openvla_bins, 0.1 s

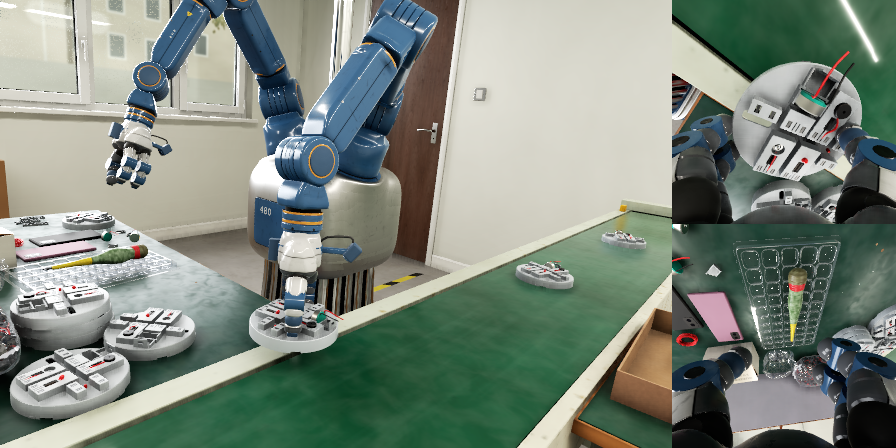R -457 -103 987, -23 96 -15, 74 8 -67, 60, tips 0 -42 116, 15 40 117, -15 40 118. L -59 124 689, -8 99 12, 2 12 -99, 92, tips 0 60 116, 15 -55 117, -16 -55 117. Camera 360, 8 -97 -24

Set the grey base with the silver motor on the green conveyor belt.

128 128 128 128 128 128 133 128 128 128 128 128 128 128 128 128 137 131 118 130 121 126 172 128 128 128 128 128 128 128 128 128
